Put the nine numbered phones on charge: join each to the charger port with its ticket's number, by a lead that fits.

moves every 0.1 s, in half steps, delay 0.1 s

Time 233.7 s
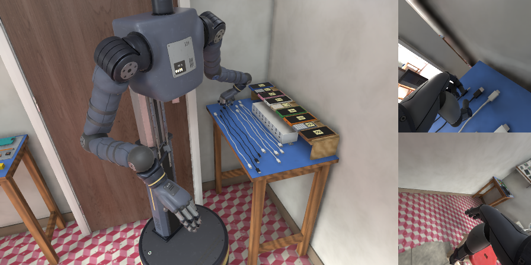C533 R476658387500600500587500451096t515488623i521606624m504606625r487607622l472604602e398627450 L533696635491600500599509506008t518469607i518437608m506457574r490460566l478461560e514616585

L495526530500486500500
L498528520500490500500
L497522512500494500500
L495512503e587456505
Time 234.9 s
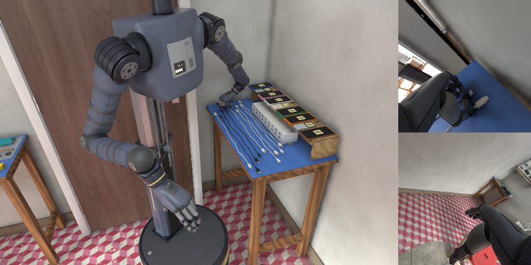C533 R476658387500600500587500451096t515488623i521606624m504606625r487607622l472604602e398627450 L532703640492600498598509515008t518469607i518437608m506457574r490460566l478461560e539605588

L496498499e453526498
L498494500e465520502
L500490500e463516500
L500484498e457516501
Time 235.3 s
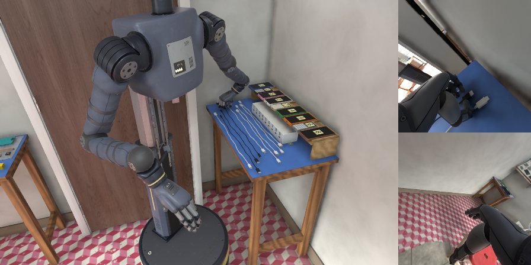C533 R476658387500600500587500451096t515488623i521606624m504606625r487607622l472604602e398627450 L531702640491600499598509515010t518471607i518435608m506457574r490460566l478461560e528611588

L504474491e445518498
L506468481e442520495
L505474479e455518492
L506484481e473512494
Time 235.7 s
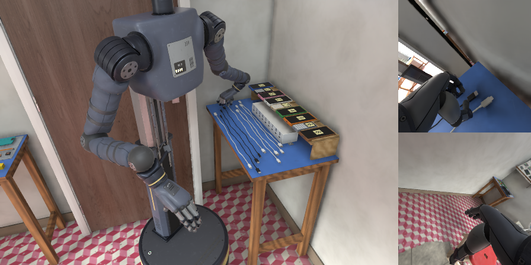C533 R476658387500600500587500451096t515488623i521606624m504606625r487607622l472604602e398627450 L532697638491600499598509515010t518471607i518435608m506457574r490460566l478461560e517614587

L505492487
hold
L500500498
hold
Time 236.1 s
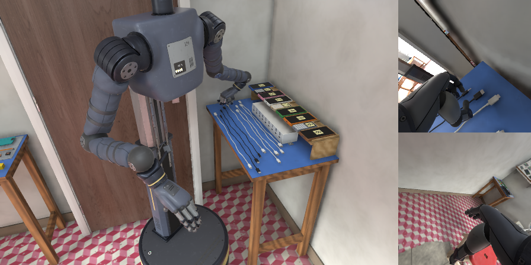C533 R477658387500600500587500451096t515488623i521606624m504606625r487607622l472604602e398627450 L533695636491600499598509515010t518471607i518435608m506457574r490460566l478461560e515615586

hold
hold
L497514512500508500500
L495528521500514500500
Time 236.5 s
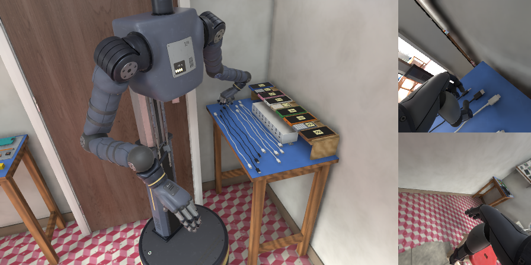C533 R476658387500600500587500451096t515488623i521606624m504606625r487607622l472604602e398627450 L533695635492600499598509515010t518471607i518435608m506457574r490460566l478461560e515615586

L495534521500516500500
L495532513500512500500
L499526506
L500518502502502500500
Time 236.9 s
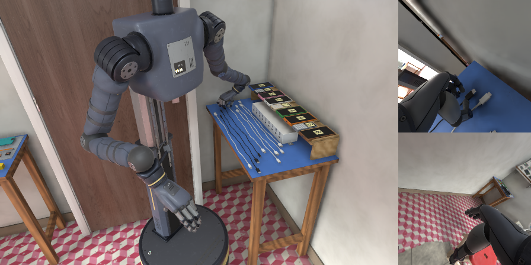C533 R477658387500600500587500451096t515488623i521606624m504606625r487607622l472604602e398627450 L532702639491600499599509505010t518471607i518435608m506457574r490460566l478461560e520614586

L500510500
hold
L498502500
hold
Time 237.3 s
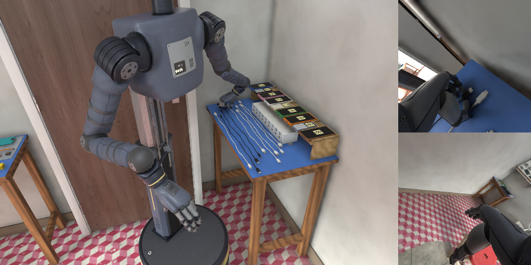C533 R476658387500600500587500451096t515488623i521606624m504606625r487607622l472604602e398627450 L532704640492600500600508504010t517471606i518435608m506457574r490460566l478461560e524613586

Lt500496500i500505499
Lt500495500
Li500505500
Li500505500
Lt500498500i500502500
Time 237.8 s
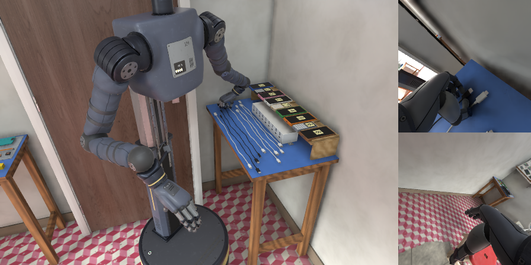C533 R476658387500600500587500451096t515488623i521606624m504606625r487607622l472604602e398627450 L532704640492600500600508504005t517468606i518440608m506457574r490460566l478461560e524613586

Lt500499499i500503499m500500499l501500499
Lt501495498i501506497m500500497r500500498l501500497
Lt501492496i502509495r500500497
Li502508496m500500497r500500497l501500497
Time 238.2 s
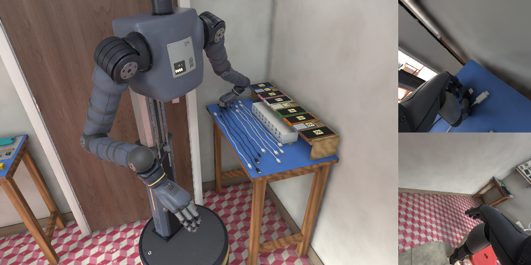C533 R476658387500600500587500451096t515488623i521606624m504606625r487607622l472604602e398627450 L532704640492600500600508504003t517467606i518442608m506457572r490460565l479461558e524613586

Lm500500497r500500497l501500497
Lm500500497r500500497
Lm500500497r500500497l500500498
Lm500500497r500500497l500500498
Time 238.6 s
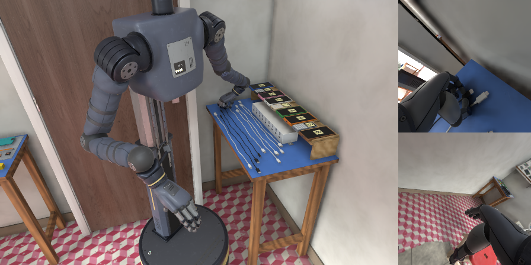C533 R476658387500600500587500451096t515488623i521606624m504606625r487607622l472604602e398627450 L532704640491600500600509504003t517467606i519442608m506457569r490460561l479461555e524613586

hold
Lm500500497r500499498l500499498
hold
Le508504493
Lm500499498r499499499l500499499e511508488
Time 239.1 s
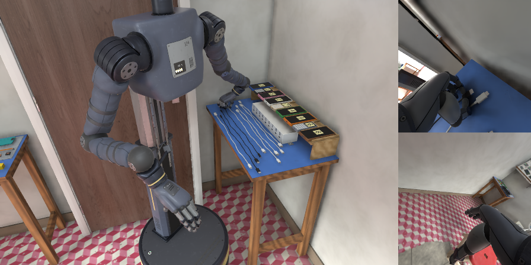C533 R476658387500600500587500451096t515488623i521606624m504606625r487607622l472604602e398627450 L532704640491600500600509504003t517467606i519442608m506456564r491460558l479460552e524614586

Le511510486
hold
Li501509496r500499499l500499499e511508488
hold
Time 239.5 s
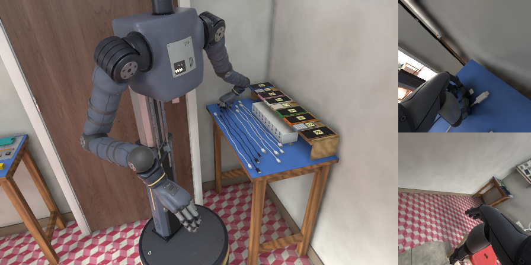C533 R476658387500600500587500451096t515488623i521606624m504606625r487607622l472604602e398627450 L532704640491600500600509504003t517467606i519441608m506456563r490459557l478459551e526615583

Le510506490
Lt501492497m500499500r500498499
hold
hold
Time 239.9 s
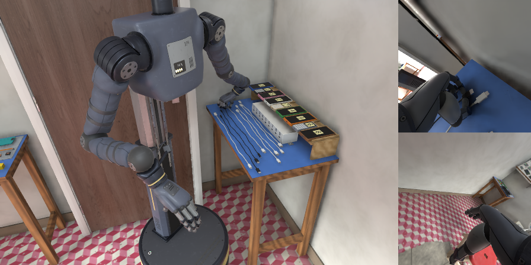C533 R476658387500600500587500451096t515488623i521606624m504606625r487607622l472604602e398627450 L532704640491600500600509505003t518467606i520442608m506455563r490458556l478458551e527616582

hold
L502486500t501489495i501511494r500500501l500500501
L502470498500504500500t502479488i503520487m500501502r500501502l501501502
L505456497502518500500t505470478i506527477
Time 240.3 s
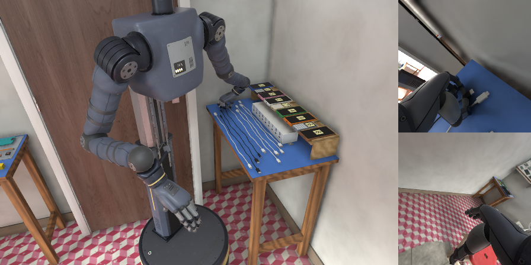C533 R476658387500600500587500451096t515488623i521606624m504606625r487607622l472604602e398627450 L532703639491600500600509505003t518467606i519442608m506455563r490457556l478458551e526617581

L506448493504532501500t505470477i507528475m500500501r499500500l501500500
L508446490504538501500t504470477i507529474m500500499l500499499
L511450488504540501500t503473480i508530473r500499499
L520458484506540501500t504477485m500500499
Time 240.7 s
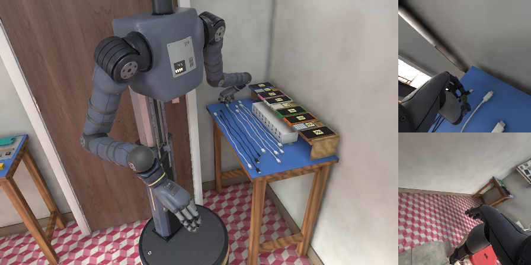C533 R476658387500600500587500451096t515488623i521606624m504606625r487607622l472604602e398627450 L534691638491600504598509482000t518459603i518442608m506455564r489457557l478458551e510625573

L528466477506540501500
L535474471504538501500t505477482i507529475r500500499
L538482467503538503500
L540490466504538501500
